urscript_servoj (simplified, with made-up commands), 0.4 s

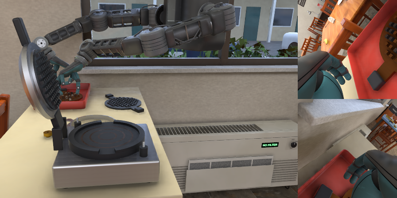R joints 88 33 -119 44 127 -101 -161, 557 -369 921, 3 5 -100, -97 25 -1, 55, tips 15 12 124, 24 82 125, 6 82 125, -10 40 65. L joints 73 -7 -92 62 30 -80 54, 610 -101 930, 12 40 -91, -96 26 -1, 55, tips 15 -12 125, 24 -82 125, 7 -82 126, -10 -40 65. Torso joints 390. Base. Camera 953 1067 1261, -53 -80 -29, -84 55 2
right: servoj([1.5341, 0.5824, -2.0763, 0.7737, 2.2164, -1.7651, -2.8074])
right: rq_move(109)
right: set_thumb([0.015, 0.012, 0.124])
right: set_index([0.024, 0.082, 0.125])
right: set_middle([0.006, 0.082, 0.125])
right: set_ring([-0.010, 0.040, 0.065])
left: servoj([1.2695, -0.1178, -1.6039, 1.0845, 0.5253, -1.3960, 0.9417])
left: rq_move(110)
left: set_thumb([0.015, -0.012, 0.125])
left: set_index([0.024, -0.082, 0.125])
left: set_middle([0.007, -0.082, 0.126])
left: set_ring([-0.010, -0.040, 0.065])
set_torso([0.390])
set_base([0.000, 0.000, 0.0000])

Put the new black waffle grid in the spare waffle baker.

right: servoj([1.5418, 0.4703, -1.9941, 0.7701, 2.2231, -1.7901, -2.6694])
right: rq_move(111)
left: servoj([1.2752, 0.2306, -1.5715, 1.5729, 0.5175, -1.5364, 0.9832])
left: set_ring([-0.010, -0.040, 0.066])
